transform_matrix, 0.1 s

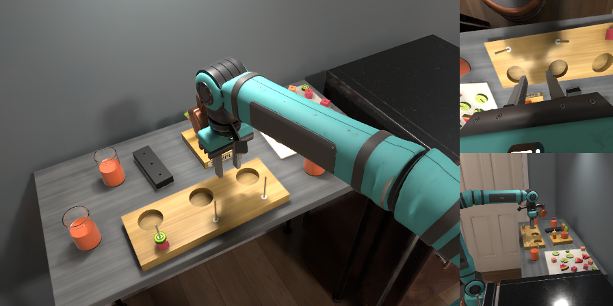R 486 192 1004, -1 1 -100, -29 96 2, 38. Base. Camera -83 330 1625, 69 -18 -70, -29 -96 -5
matrix: -0.957 -0.290 -0.011 0.486 -0.290 0.957 0.014 0.192 0.006 0.016 -1.000 1.004; gripper: 0.038
base: 0.000 0.000 0.000

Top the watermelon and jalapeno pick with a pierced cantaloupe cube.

matrix: -0.944 -0.331 -0.006 0.525 -0.331 0.944 0.008 0.111 0.003 0.009 -1.000 0.988
